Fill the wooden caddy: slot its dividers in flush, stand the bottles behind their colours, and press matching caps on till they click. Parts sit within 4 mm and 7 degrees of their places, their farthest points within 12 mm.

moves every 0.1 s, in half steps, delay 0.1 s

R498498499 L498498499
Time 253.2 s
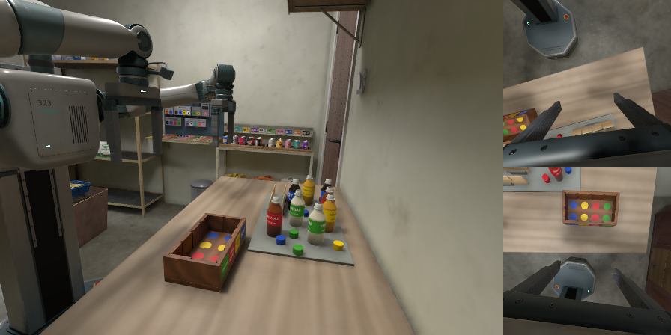C514 R432538406500600500468500405128e389482333 L474541502500600500532500595128e440486579

B504501495
B513503484
B525506468
B536509454
B543511445
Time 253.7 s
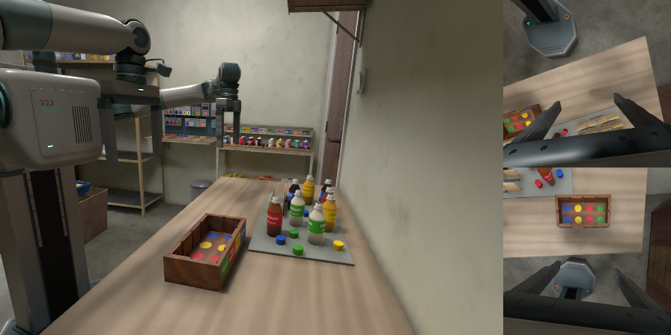C514 R435537396500600500460500408128e387483327 L486541488500600500540500592128e459486567

B546511441
B545510442
B541509448
B532507459
B521505472
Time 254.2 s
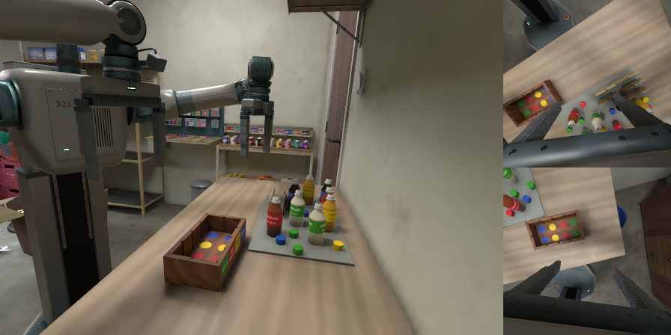C514 R442538371500600500444500417128e382482315 L508542453499600500556500583128e493486539

hold
hold
hold
hold
hold
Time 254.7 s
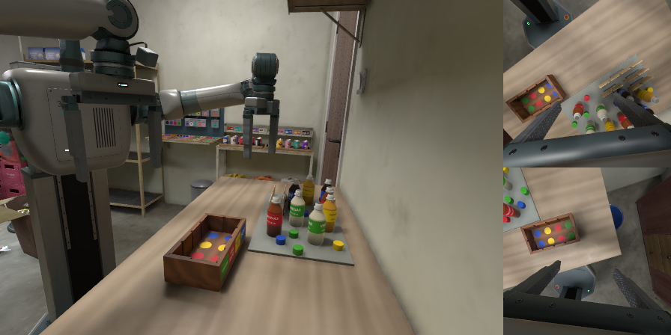C514 R441537368500600500441500419128e379482311 L510541447500600500559500581128e502486530

hold
hold
hold
hold
hold
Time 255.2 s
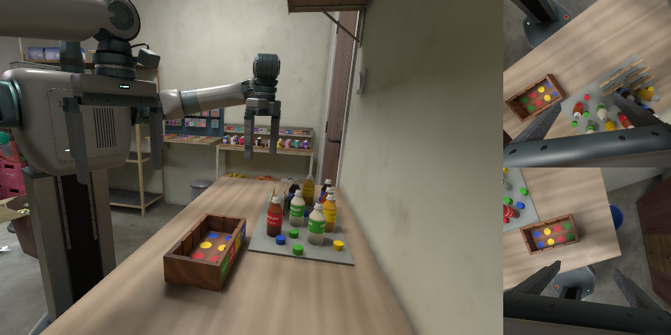C514 R442537368500600500441500419128e379482311 L511541446500600500559500581128e502486530

hold
hold
R488498493500500500487 L499502504500492500492
R473498485500500500460 L501508510500484500476
R449498467500500500460 L503516518500470500500
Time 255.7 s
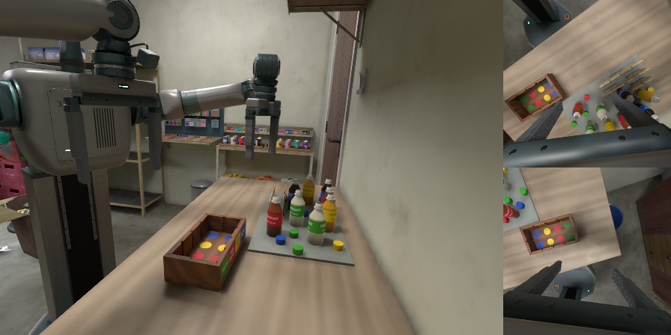C514 R440538367500600500441500419093e378483311 L511542447500600500556500583104e502486531

R426498453500500500460 L507522523500460500483
R410498441500500500460 L508526527500454500500
R407500438500500500472 L510528528500450500484
R422500448e411510468 L511530530500448500500
R443500463500500500500 L511530530500448500483
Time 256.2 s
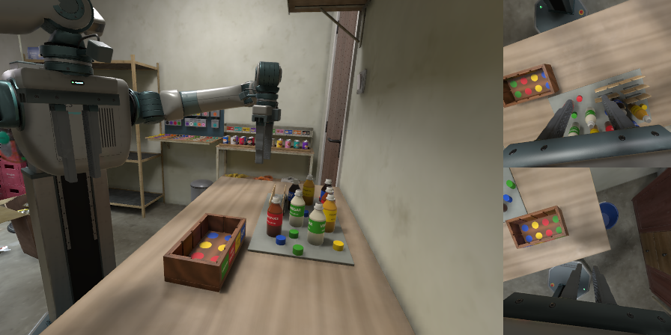C514 R425538356500600500441500419026e360485303 L513547452499600500528500596071e501489536

R467498481 L512530532500448500500
R483498492 L512530532499450498484
L511530530500450500500e492510523
L511528530500450500488
L510528528502450499500
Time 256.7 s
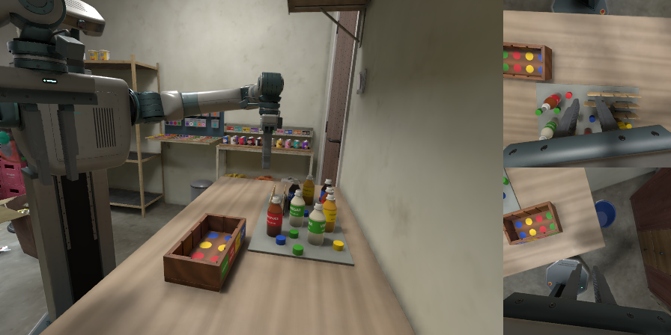C514 R421538354500600500441500419026e356485302 L516554458499600500492500600026e499492542

L510526528502448499500
L510526526500448500500
L510524526500448500500
L507524525499450498500
L507522525499450498500
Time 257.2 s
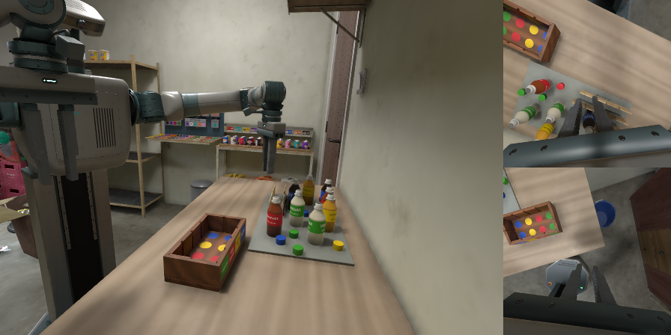C514 R421537354500600500441500419026e356485302 L519559464499600500457500590026e497495546

L507522525499450498500
L509522524500448500500e494508514
L509522524500448500500e495504510
L509522524500448500500
L507522525500450500500
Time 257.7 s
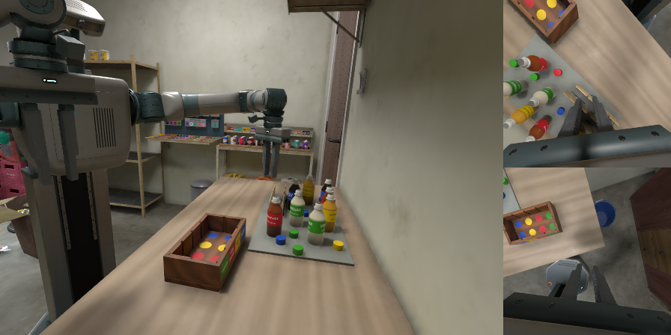C514 R421538354500600500441500419026e356485302 L521564468500600500431500572026e496496549

L507522523500450500500
L507522523500450500500
L506520521500448500500
L505518517500448500500
L505520515502450499500
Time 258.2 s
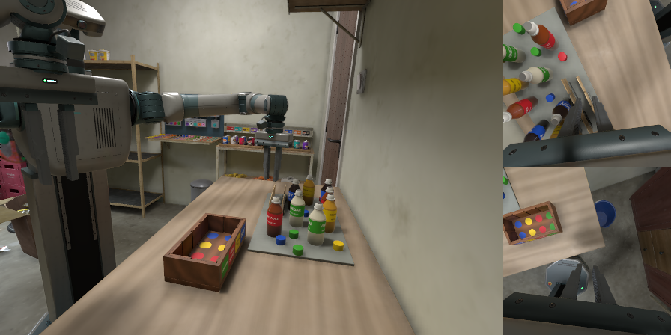C514 R421537354500600500441500419026e356485302 L523569473500600500408500540026e494499553

L505530517502458499500
L506542519500466500500
L505548515499478498500
L503546512
L500534506
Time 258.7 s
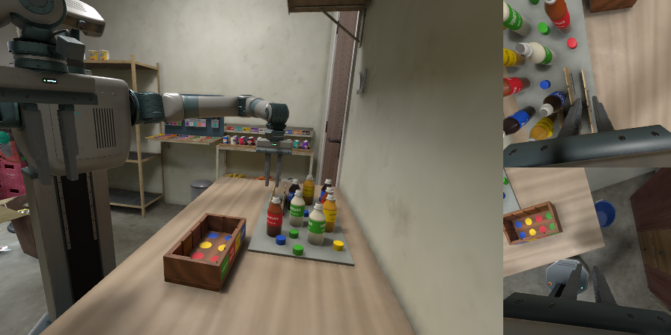C514 R421537354500600500441500419026e356485302 L524577476500600500402500518026e493502555

L499520502
L498510501500500500500
hold
hold
hold
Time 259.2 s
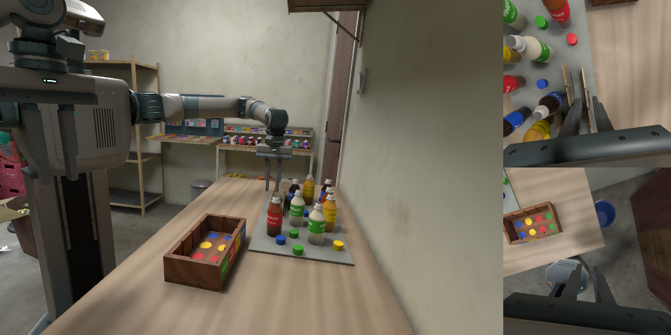C514 R421537354500600500441500419026e356485302 L524581476500600500402500518026e493503555

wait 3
R496498499 L496496499
R494498500 Le501492498
hold
L496496499
hold
hold
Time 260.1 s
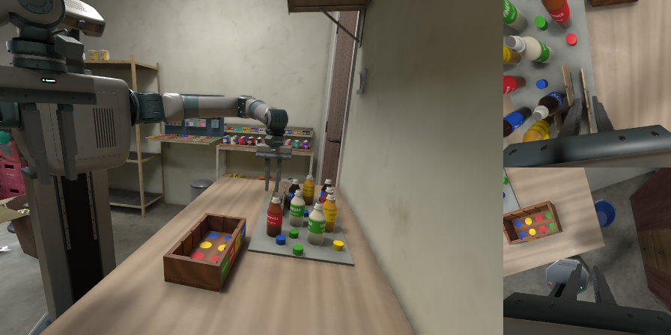C514 R421537354500600500441500419026e355485302 L524580476500600500402500518026e493502555

hold
L498508501
L501520502500502500500
L501530502
L500534500
L498528501
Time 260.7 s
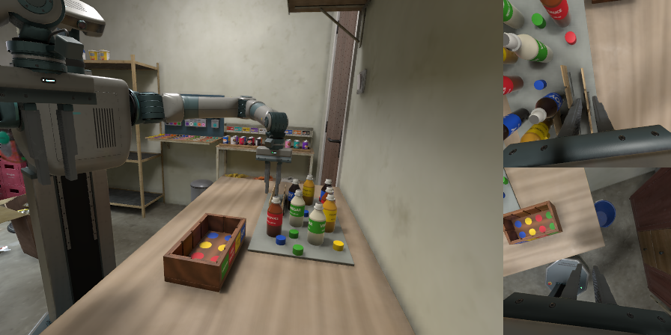C514 R421537354500600500441500419026e355485302 L524584477500600500402500519026e493503555

L498522499
hold
hold
L498500501
L498498501500500500474
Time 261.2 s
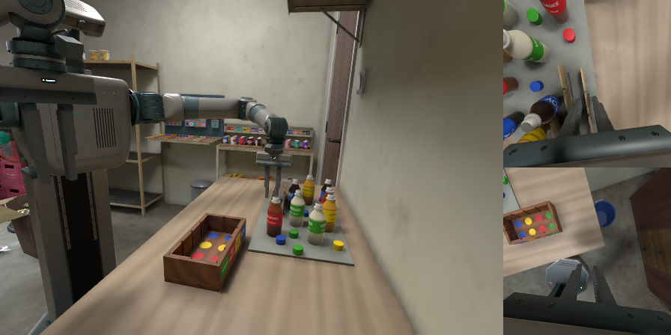C514 R421537354500600500441500419026e355485302 L524587476500600500402500519026e494505555

hold
L498498501
hold
L498496499
L498482499
L495464497
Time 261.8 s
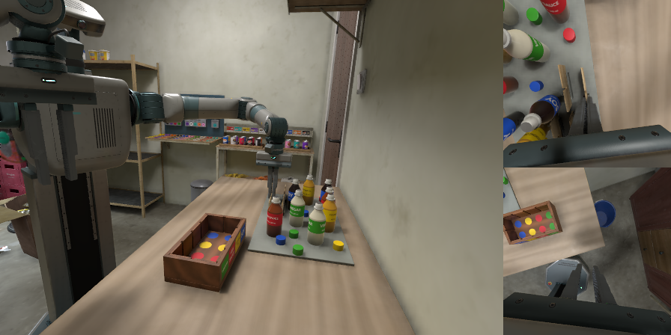C514 R421537354500600500441500419026e355485302 L524587476500600500402500519003e494505555

L489434484
L477414465
L460420428e525466451
R498498499 L445442399e537466422
L434464378e545468399
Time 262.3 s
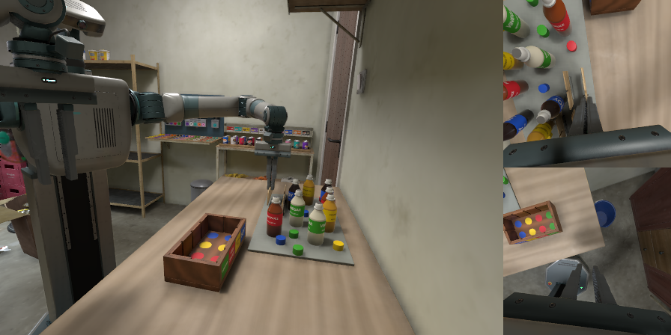C514 R420537354500600500441500419026e355485302 L521575470500600500402500519003e497499549

L430474369500502500500e546474386
L427476365e542476381
L427478367e537478372
L427478367e532478368
L427478367e526480361
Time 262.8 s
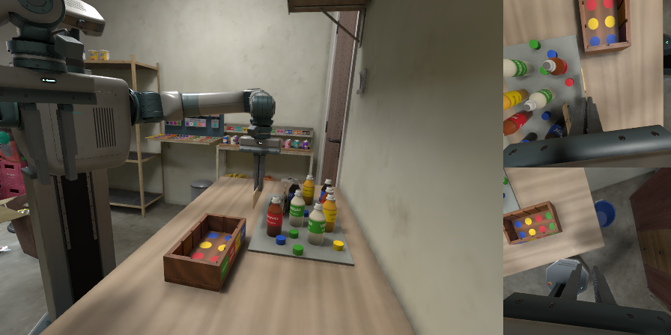C514 R421537354500600500441500419026e355485302 L509570446500600501402500519003e503495530

L425480366500502500500e519478359
L427480367e511480355
L427478367e503480355
L427478367498502501500e495482356
L427478367
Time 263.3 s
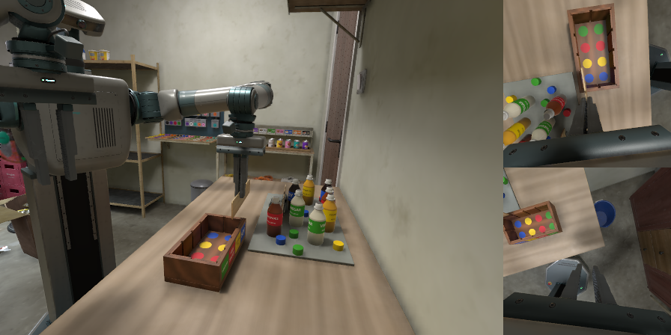C514 R421537353500600500441500419026e355485302 L493566416500600501402500520003e507489496

L428482369
L432498376
L438518391
L457534425
L475540459498502499500
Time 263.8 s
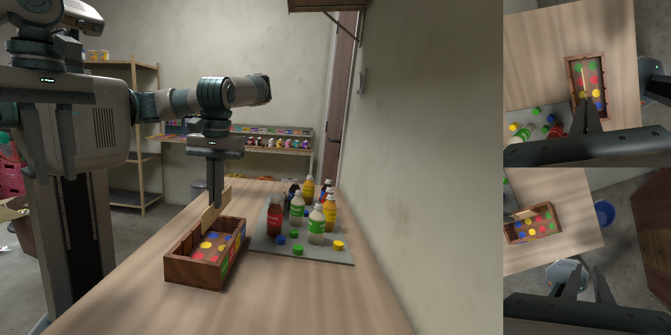C514 R420537353500600500441500419026e355485302 L479566391500600501402500521003e503490471

L490530486
L498516499
hold
hold
hold
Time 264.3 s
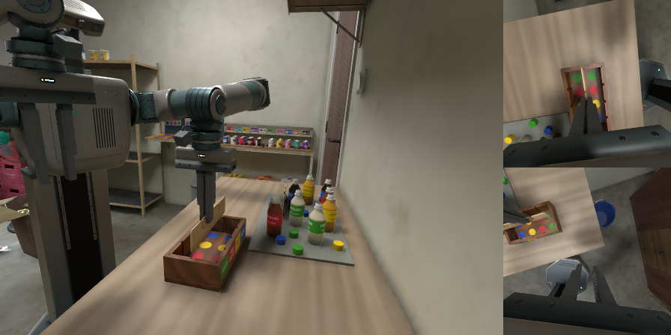C514 R420537353500600500441500419026e355485302 L478570388500600500402500522003e502492468

hold
hold
hold
L501498504
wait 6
L499504502
L501510504
L501516504
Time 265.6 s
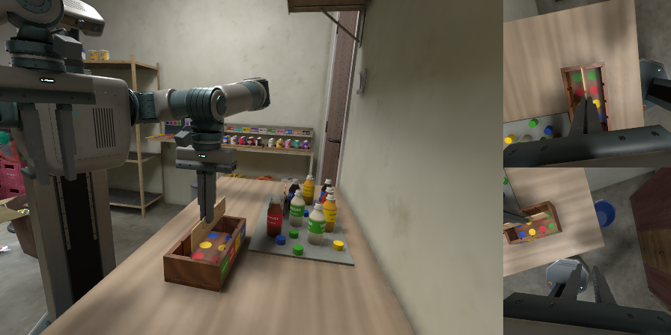C514 R420537353500600500441500419026e355485302 L478571388500600500402500522003e502492469

L501518502
L499520502
L498524501
L499538502
L499552502e499526490
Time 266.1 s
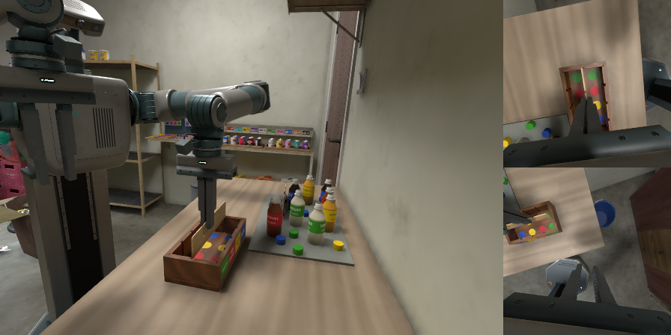C514 R420537353500600500441500419026e355485302 L478575388500600500402500522003e503495468

L499562504
L501564504
L501554504
L499540504
L499526504
